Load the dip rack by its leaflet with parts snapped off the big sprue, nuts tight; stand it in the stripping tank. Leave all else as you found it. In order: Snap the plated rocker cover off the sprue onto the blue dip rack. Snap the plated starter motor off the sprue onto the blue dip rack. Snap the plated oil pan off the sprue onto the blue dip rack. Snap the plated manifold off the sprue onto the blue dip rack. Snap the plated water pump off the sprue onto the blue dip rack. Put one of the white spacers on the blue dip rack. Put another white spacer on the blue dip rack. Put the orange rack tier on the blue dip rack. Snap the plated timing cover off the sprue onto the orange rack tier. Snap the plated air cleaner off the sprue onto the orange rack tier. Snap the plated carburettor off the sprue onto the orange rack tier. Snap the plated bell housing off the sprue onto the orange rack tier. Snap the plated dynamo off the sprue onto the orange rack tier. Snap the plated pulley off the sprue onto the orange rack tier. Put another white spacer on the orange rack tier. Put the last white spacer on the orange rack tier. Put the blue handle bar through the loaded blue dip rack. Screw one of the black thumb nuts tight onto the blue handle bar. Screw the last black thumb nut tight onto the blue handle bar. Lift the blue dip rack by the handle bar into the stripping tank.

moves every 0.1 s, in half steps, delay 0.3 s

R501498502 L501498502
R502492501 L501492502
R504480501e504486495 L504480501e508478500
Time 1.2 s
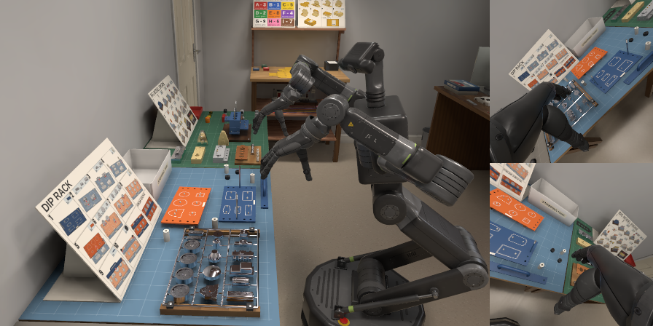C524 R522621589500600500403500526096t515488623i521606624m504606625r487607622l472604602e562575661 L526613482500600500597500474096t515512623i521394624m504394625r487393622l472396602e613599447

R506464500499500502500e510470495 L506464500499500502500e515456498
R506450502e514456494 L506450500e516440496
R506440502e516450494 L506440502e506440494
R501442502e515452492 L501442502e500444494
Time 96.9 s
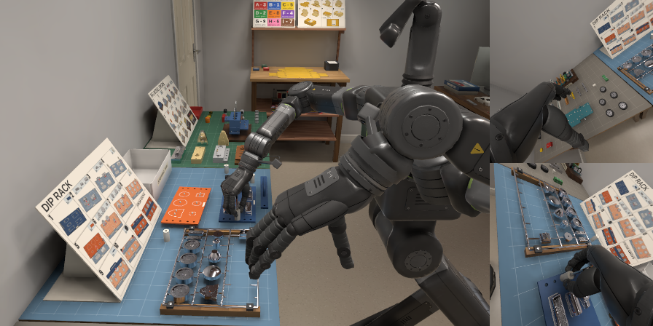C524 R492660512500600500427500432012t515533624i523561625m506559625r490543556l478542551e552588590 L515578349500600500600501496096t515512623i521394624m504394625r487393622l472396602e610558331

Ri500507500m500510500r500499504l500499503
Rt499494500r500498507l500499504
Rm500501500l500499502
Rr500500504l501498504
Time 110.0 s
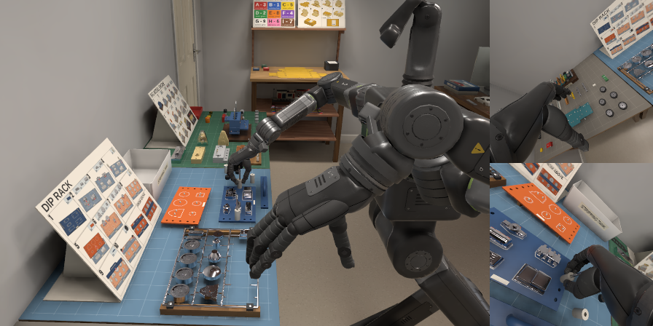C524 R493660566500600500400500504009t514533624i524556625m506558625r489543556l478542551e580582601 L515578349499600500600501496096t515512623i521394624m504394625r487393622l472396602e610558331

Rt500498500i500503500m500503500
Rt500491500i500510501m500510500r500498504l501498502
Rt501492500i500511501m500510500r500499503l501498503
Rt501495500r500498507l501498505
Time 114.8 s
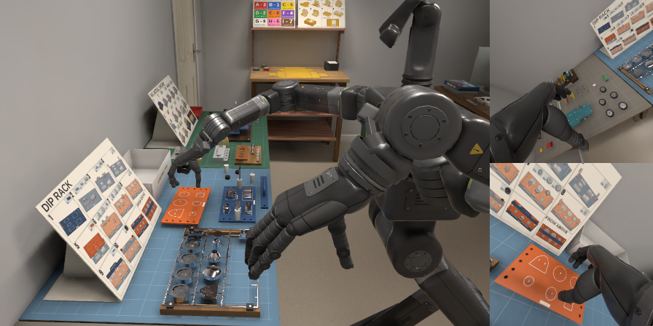C524 R449646532500600500400500509078t515500625i524598623m506589625r490542582l479538568e535583578 L515578349500600500600500496096t515512623i521394624m504394625r487393622l472396602e610558331

Rt501496496m499506496r503521491
Rr502507496l501509491
R501508502t500504504i500496504m500496504r501497503l502498502
R501524502500502500500l502497503
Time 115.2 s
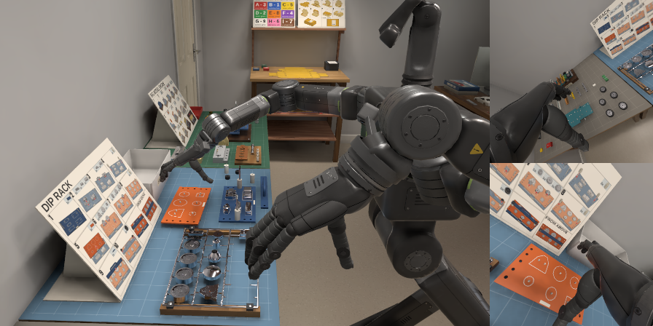C524 R449646532500600500400500509096t514465607i521629607m504628609r486627607l469618591e535583578 L515578349500600500600500496096t515512623i521394624m504394625r487393622l472396602e610558331

R501540502i500495504r500495504
R501548502t500504503i500494504m500495504r500496504
R499548503t500503503r500497503
R500548500t500503502
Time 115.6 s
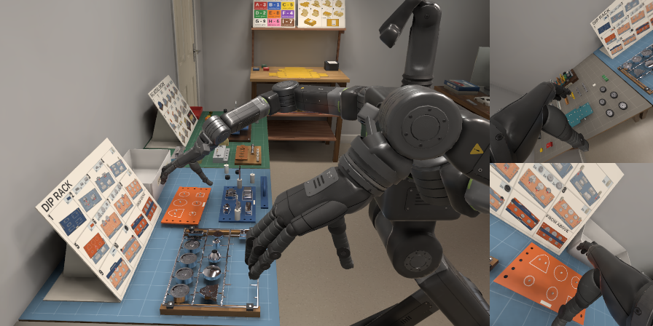C524 R449649532500600500400500510096t515467610i521626611m504626612r487626608l471618592e535584578 L515578349500600500600500496096t515512623i521394624m504394625r487393622l472396602e610558331

R500546500t500501501i500501500m500499500
R500546500t500504502i500498501m500498500
R501540502t500501500i500501499m500501500e497514493
R501534502t500504502i500497501m500498501
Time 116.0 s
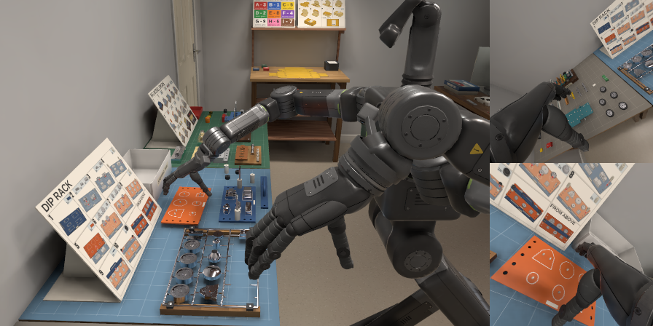C524 R449658532500600500400500510096t515471613i521621614m504622616r487623612l472617592e534588576 L515578349500600500600500496096t515512623i521394624m504394625r487393622l472396602e610558331

R501522502t500500501i500500501m500500501r500497502l500497503
R501512502t500504503i500498502m500495503r500495504l500495505
Ri500498502m500496503r500495504
R500500500t500504502i500496503m500496503r500495504l500495504
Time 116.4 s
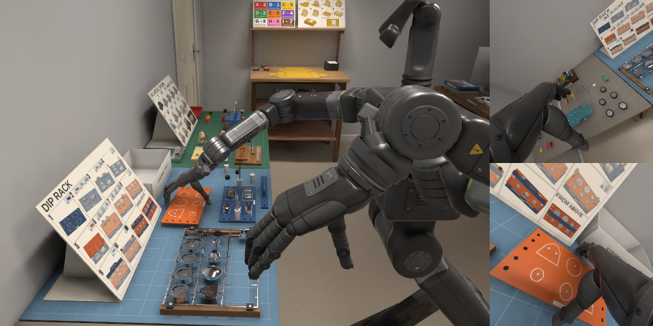C524 R449666532500600500400500510096t515474615i521620614m504621616r487622612l472617592e534591575 L515578349500600500600500496096t515512623i521394624m504394625r487393622l472396602e610558331

Ri500496503m500496503r500494504l500496503
Ri500496503m500496503r500494504l500496503
Rt500502501i500495503m500496503r500493503l500496503
Rt500503502i500495503m500495503r500498500l500494504
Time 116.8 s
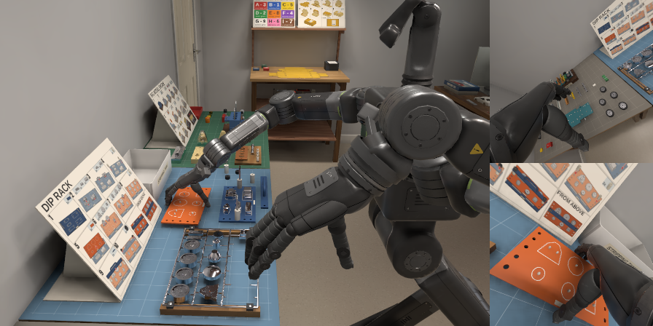C524 R449667532500600500400500510096t515478618i521617617m504616619r488616617l472611598e533592574 L515578349500600500600500496096t515512623i521394624m504394625r487393622l472396602e610558331

Rt500498499i500495503m500495503r500499500l500494504
Ri500501500m500495503
Rt500506502i500497501m500498500l501500500
Rt500516505i500493502m500498500r500498501
